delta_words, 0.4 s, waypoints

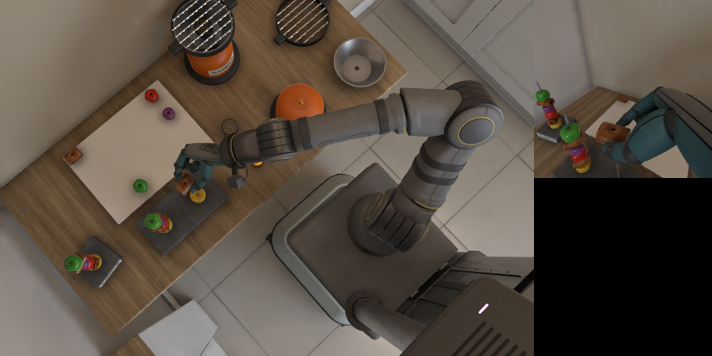R -154 889 138, -44 69 -58, -80 0 60, 13, tips 13 21 104, 13 54 106, 6 38 53. Base. Camera 1084, 0 99 16, 100 0 0

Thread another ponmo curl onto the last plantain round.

R down 66 close 13t501512497i502488497m500500500 B500500500
